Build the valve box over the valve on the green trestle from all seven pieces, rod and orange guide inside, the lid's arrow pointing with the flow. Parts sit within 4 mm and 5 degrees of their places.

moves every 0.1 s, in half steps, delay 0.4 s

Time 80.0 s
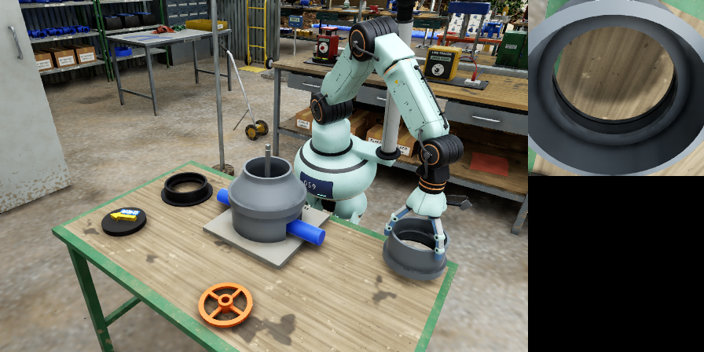C530 R606656443500600500430500429142t500418645i569539646m433537647e574540505

R441410529t500529506i459472504m539477503
R439412529
R437412530
R433414531
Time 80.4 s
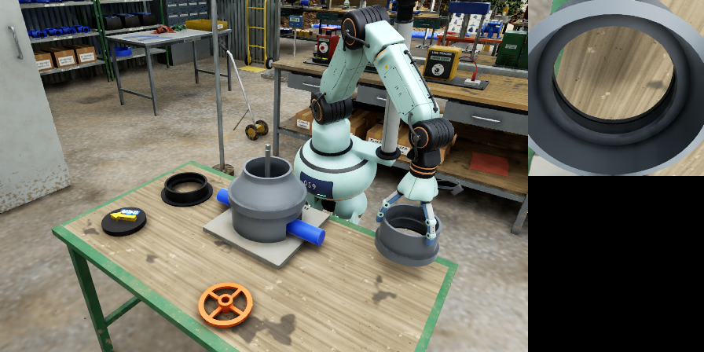C530 R598645447501600500430500429142t500418645i570538646m433537647e568532513

R432418533
R430424533t500530506i460471504m538476503
R424426535
R421432538
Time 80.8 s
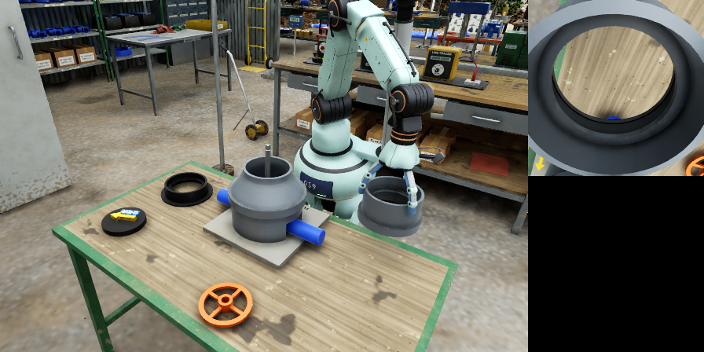C530 R585626453501600499430500429142t500417645i570538646m433537647e560523527

R419436538
R417440539
R415444539
R411448540
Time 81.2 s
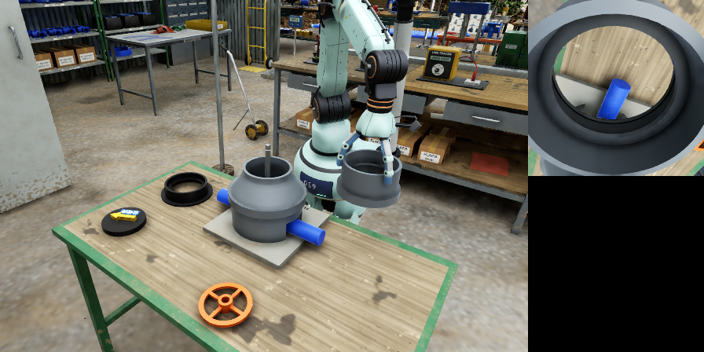C530 R567607462501600499430500429142t500417645i570538646m433537647e553517546

R409452541t501531506i461470504m537476503
R409458542
R408462543
R404470544501500504500
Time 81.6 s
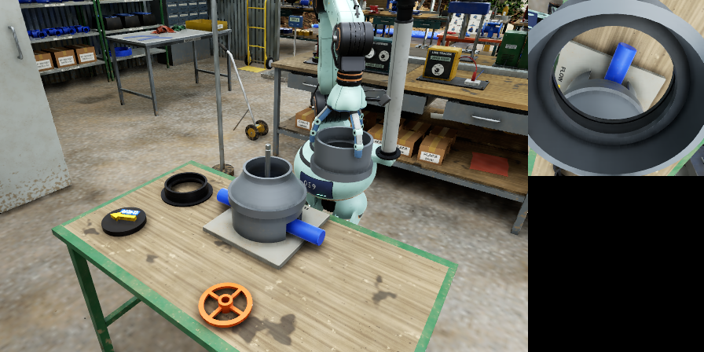C530 R548595471501600499430500429142t500417645i570538646m433537647e552515558

R402482544t501532506m535476503
R404508544
R411536540
R431566531
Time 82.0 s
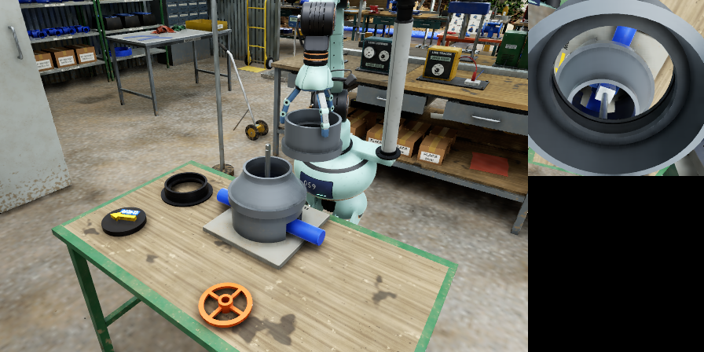C530 R531587479502600499430501429142t500417645i570538646m433537647e554514563

R455584519
R474582510
R491562504t501533506i462470504m534476503
R499534502
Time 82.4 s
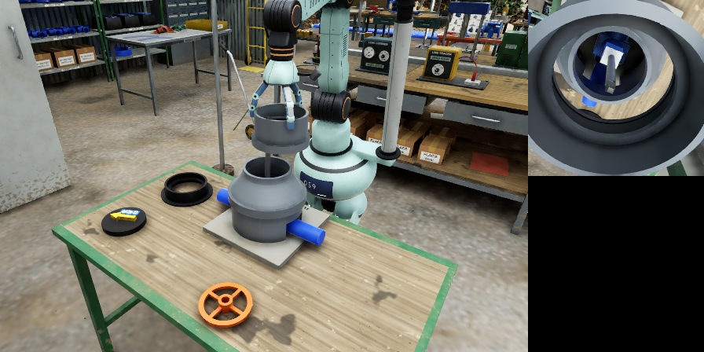C530 R511589488501600499430500429142t500417645i570538646m433537647e557514562

hold
R500498500
Rt501533506m533476503
hold
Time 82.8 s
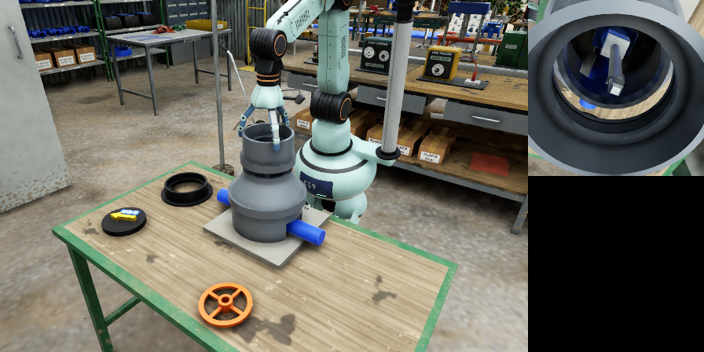C530 R504606491500600499430500429142t500417645i570538646m433537647e554515558

R500502498
R500506498t501534507m532476504
R500510498
R500510500
R500512500
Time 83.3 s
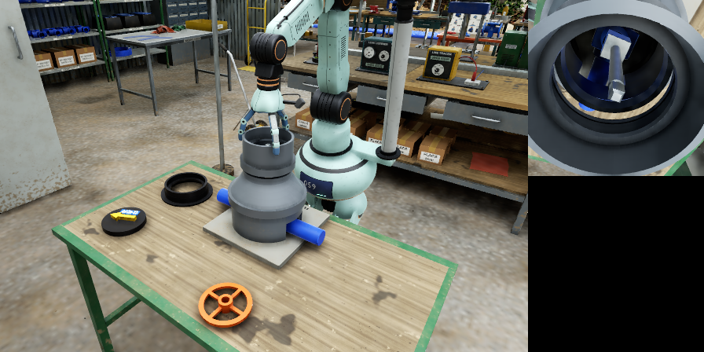C530 R504607492500600499430499429142t500417645i570538646m433537647e554515557

R500514500t501535506i463470504m531476503
R502516501
R502516501
R500510500
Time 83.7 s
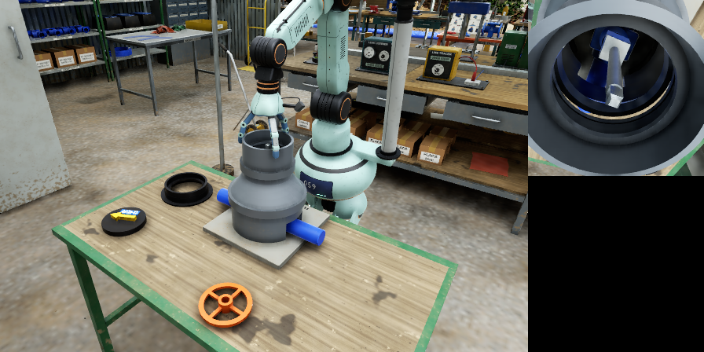C530 R504610491500600499430500429142t500417645i570538646m433537647e553515556

hold
Rt501535506m530477504
hold
R500504500t501525506i471479505m522483504
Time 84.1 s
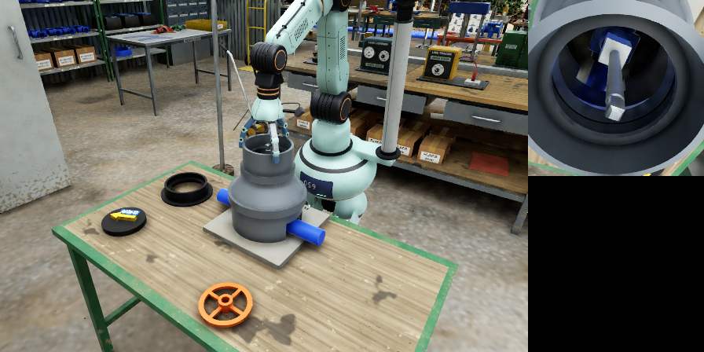C530 R504614491500600499430499429142t500418645i570538646m433537647e552515555

Rt500509503i491492504m507494503
R500506500t500499500i501500500m499500500
Rt500497499i503501500m498501500
R500500500t500496499i504502499m497502500
R500482500t500487492i512508492m486510491
R500462502t500481487i515511487m482512487
R500446502t500488492i511508491m487509490
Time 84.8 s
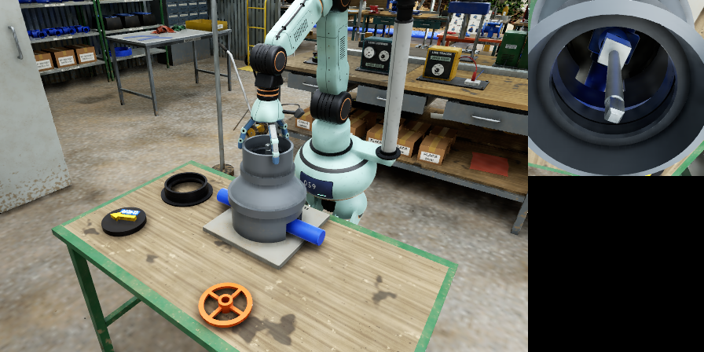C530 R504614491500600499430499429142t500414644i573540645m430538646e552515555

R500442500t500497498i505504496m494504495
R500464500t500503502i500501500
hold
hold
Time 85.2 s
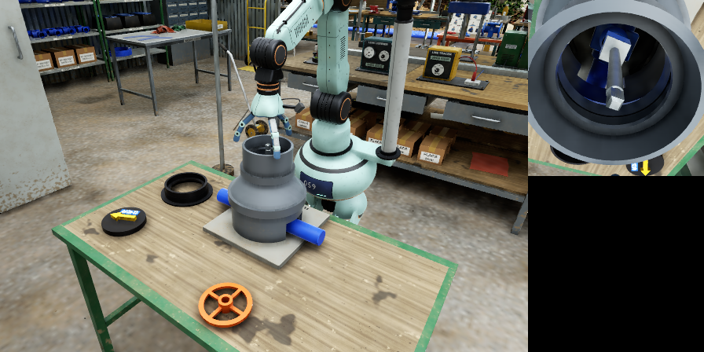C530 R504609491500600499430499429142t500400635i584548637m417547638e553515556

hold
B501500500
B509497500
R500500498 B523491500
B536486500
